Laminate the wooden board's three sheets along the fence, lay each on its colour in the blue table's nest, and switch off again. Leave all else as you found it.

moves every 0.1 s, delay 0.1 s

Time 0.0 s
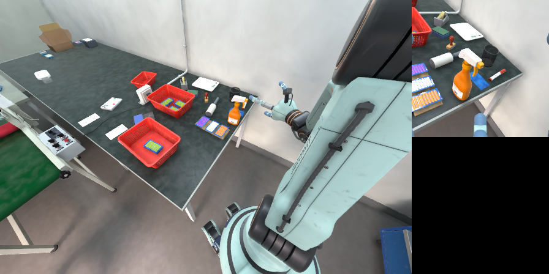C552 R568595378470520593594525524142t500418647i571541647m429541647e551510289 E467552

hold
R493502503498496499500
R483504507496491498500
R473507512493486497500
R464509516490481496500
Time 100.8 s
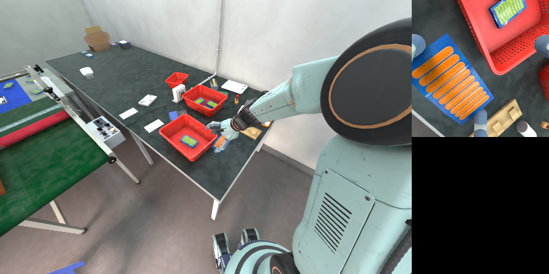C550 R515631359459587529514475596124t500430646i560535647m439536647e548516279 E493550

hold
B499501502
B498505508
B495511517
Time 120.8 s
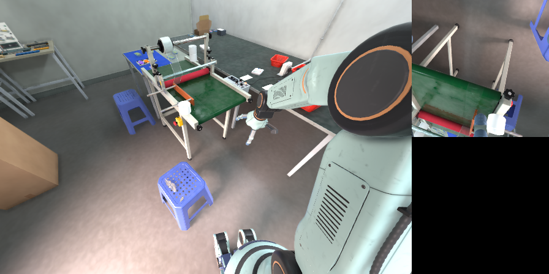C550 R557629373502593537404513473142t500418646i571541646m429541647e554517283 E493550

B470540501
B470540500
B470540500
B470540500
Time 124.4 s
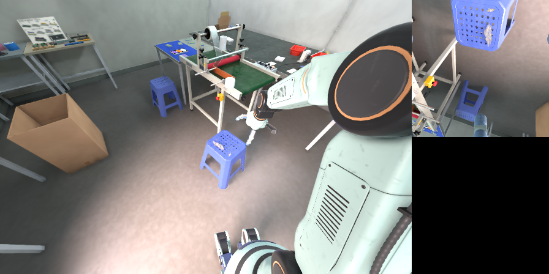C550 R557629373502593537404513473142t500418646i571541646m429541647e553517282 E493550

hold
hold
hold
hold
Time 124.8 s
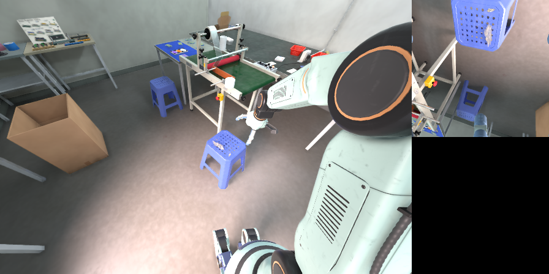C550 R557629373502593537404513473142t500418646i571541646m429541647e552517281 E493550

hold
hold
hold
hold
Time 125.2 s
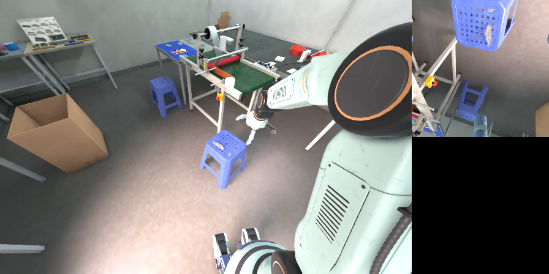C550 R557629373502593537404513473142t500418646i571541646m429541647e552517281 E493550

B501501500
B504502500
B507504500
B510506500
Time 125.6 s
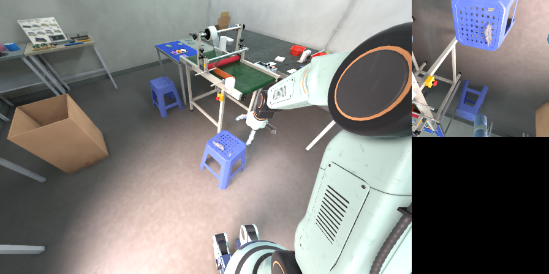C550 R557629373502593537404513473142t500418646i571541646m429541647e553517281 E493550

B513508500
B515510500
B518512500
B521513500
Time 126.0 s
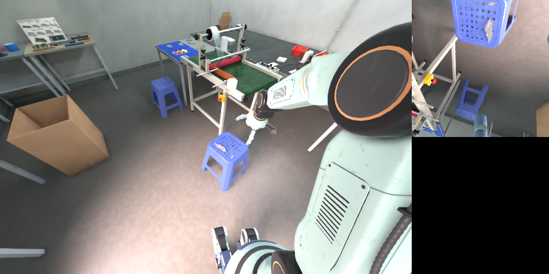C550 R557629373502593537404513473142t500418646i571541646m429541647e553517281 E493550

B524515500
B526517500
B529518500
B532520500
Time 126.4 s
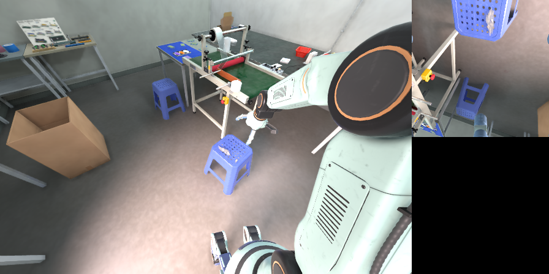C550 R557629373502593537404513473142t500418646i571541646m429541647e552517281 E493550

B534522500
B536523499
B539525499
B541526500
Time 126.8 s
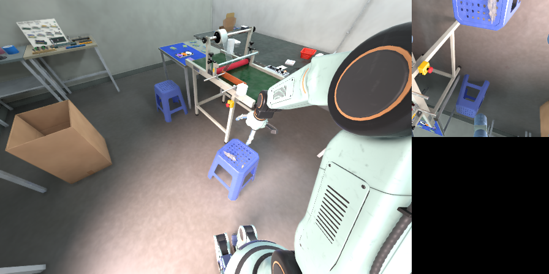C550 R557629373502593537404513473142t500418646i571541646m429541647e554517280 E493550

B543527500
B546528500
B548530500
B550532500
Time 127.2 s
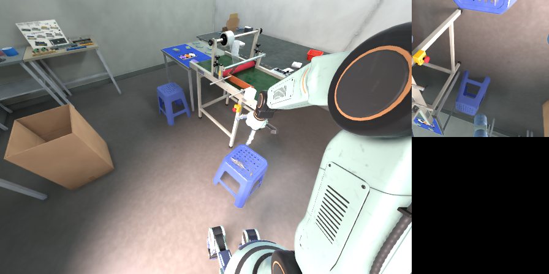C550 R557629373502593537404513473142t500418646i571541646m429541647e554517279 E493550

B551532500
B552533500
B554535500
B556536499
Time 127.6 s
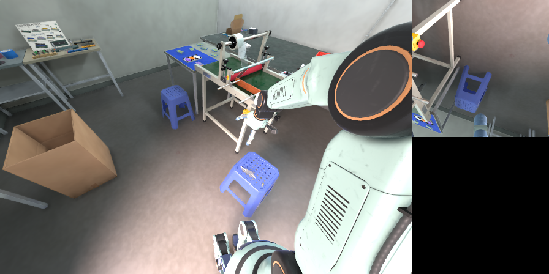C550 R557629373502593537404513473142t500418646i571541646m429541647e554517279 E493550

B558536499
B558536500
B559537500
B560538500
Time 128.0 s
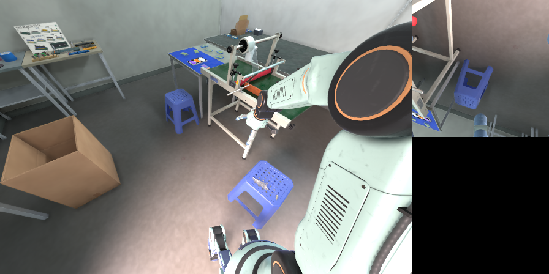C550 R557629373502593537404513473142t500418646i571541646m429541647e555517279 E493550

B560539500
B563540500
B564540499
B564540499
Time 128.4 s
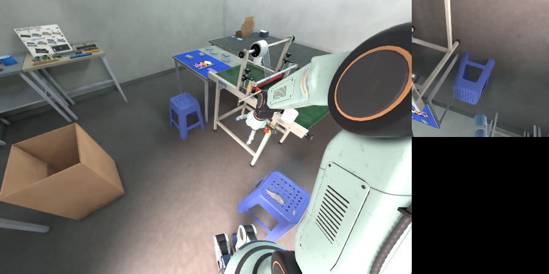C550 R557629373502593537404513473142t500418646i571541646m429541647e555517278 E493550

B563540500
B563540500
B563540500
B564541500
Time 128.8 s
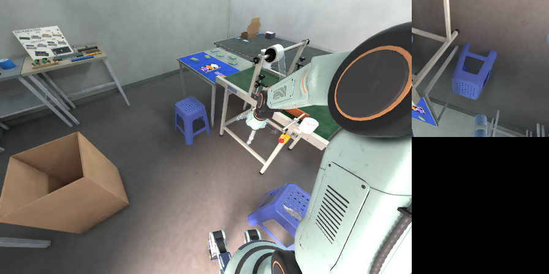C550 R557629373502593537404513473142t500418646i571541646m429541647e555517278 E493550

B563540500
B562539499
B562539499
B562540500
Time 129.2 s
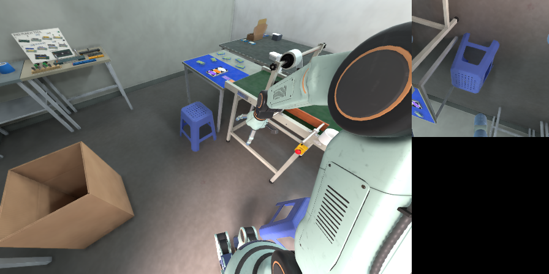C550 R557629373502593537404513473142t500418646i571541646m429541647e555517278 E493550

B562540500
B562539500
B560537500
B558536500
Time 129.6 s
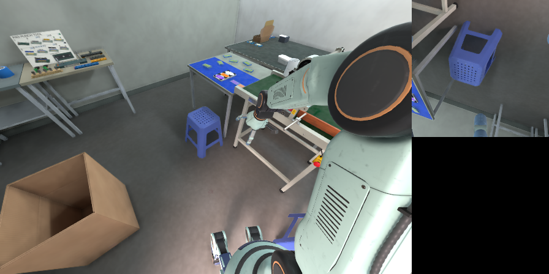C550 R557629373502593537404513473142t500418646i571541646m429541647e555517278 E493550

B557536500
B556536500
B555535499
B553534499
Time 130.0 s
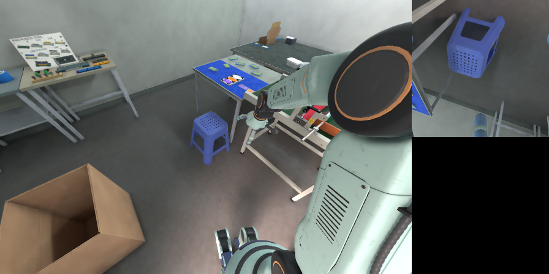C550 R557629373502593537404513473142t500418646i571541646m429541647e552517281 E493550

B550532500
B549531500
B547530500
B545529500
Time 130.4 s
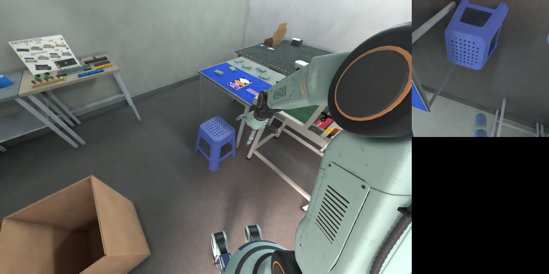C550 R557629373502593537404513473142t500418646i571541646m429541647e552517281 E493550

B545528500
B541526500
B539525500
B537523500
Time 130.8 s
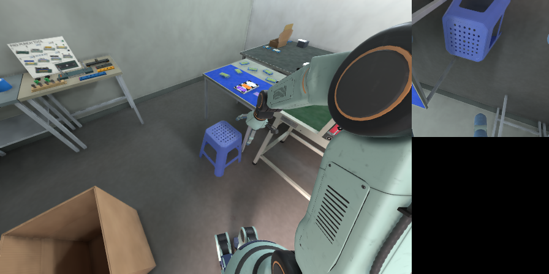C550 R557629373502593537404513473142t500418646i571541646m429541647e554517279 E493550

B534521499
B532520499
B529518500
B527517500
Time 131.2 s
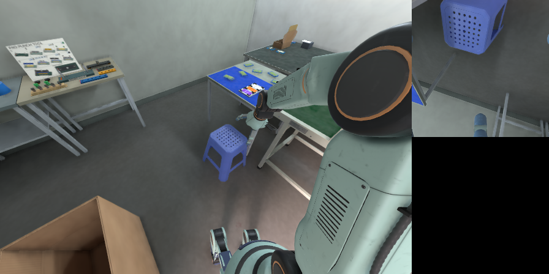C550 R557629373502593537404513473142t500418646i571541646m429541647e554517280 E493550

B524515500
B521514500
B518512500
B515510500
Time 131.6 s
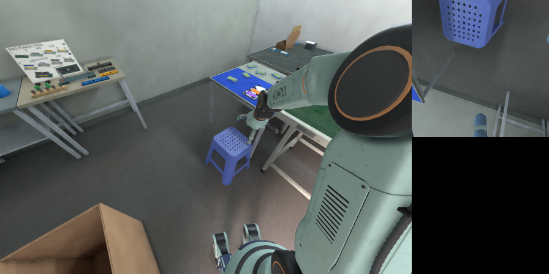C550 R557629373502593537404513473142t500418646i571541646m429541647e553517281 E493550

B512508500
B510506500
B507504500
B504502500
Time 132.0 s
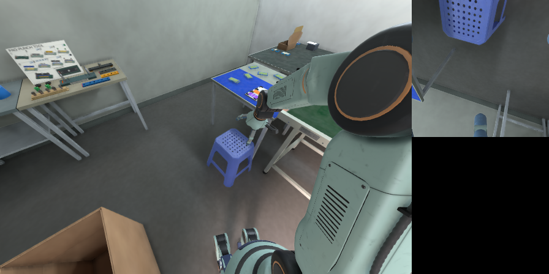C550 R557629373502593537404513473142t500418646i571541646m429541647e553517281 E493550

hold
hold
hold
hold
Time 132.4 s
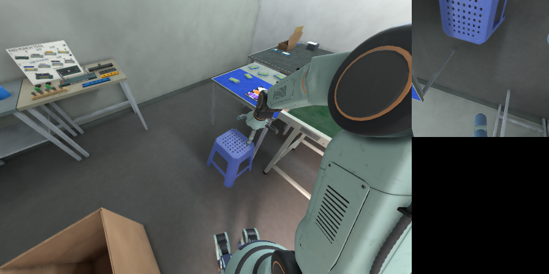C550 R557629373502593537404513473142t500418646i571541646m429541647e552517281 E493550

hold
hold
hold
hold
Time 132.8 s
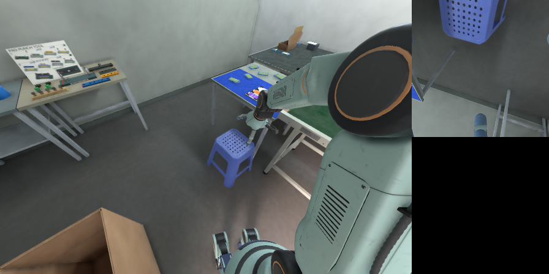C550 R557629373502593537404513473142t500418646i571541646m429541647e552517281 E493550

hold
B500501499
B501502498
B503504497
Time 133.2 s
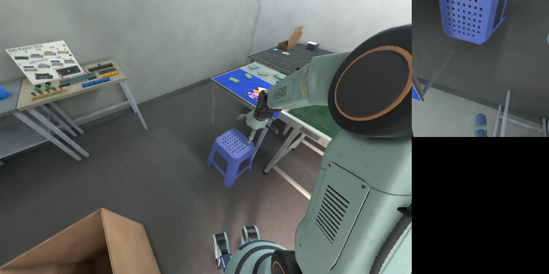C550 R557629373502593537404513473142t500418646i571541646m429541647e552517281 E493550

B504506496
B504507495
B505508494
B506510493
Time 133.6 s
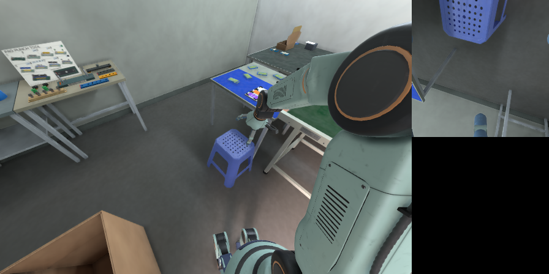C550 R557629373502593537404513473142t500418646i571541646m429541647e553517281 E493550

B506512492
B507513491
B508514490
B509515489
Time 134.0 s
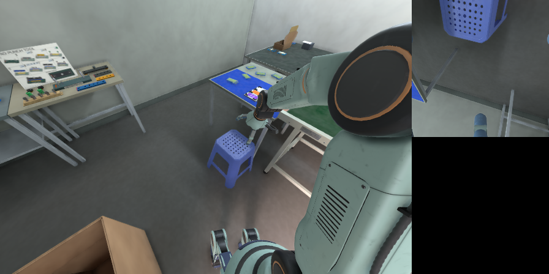C550 R557629373502593537404513473142t500418646i571541646m429541647e553517281 E493550

B510516488
B511518486
B512520485
B513521485
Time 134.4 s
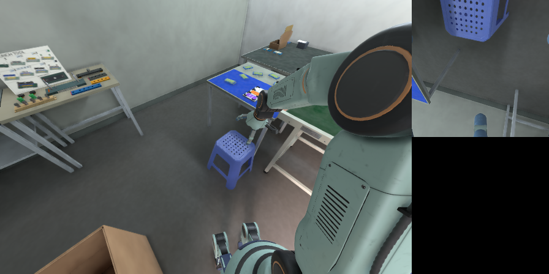C550 R557629373502593537404513473142t500418646i571541646m429541647e553517281 E493550

B513522485
B513523483
B514524482
B515525482
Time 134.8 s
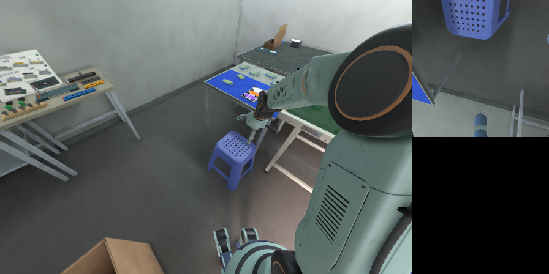C550 R557629373502593537404513473142t500418646i571541646m429541647e553517281 E493550

B516527481
B517528479
B518529479
B518530478
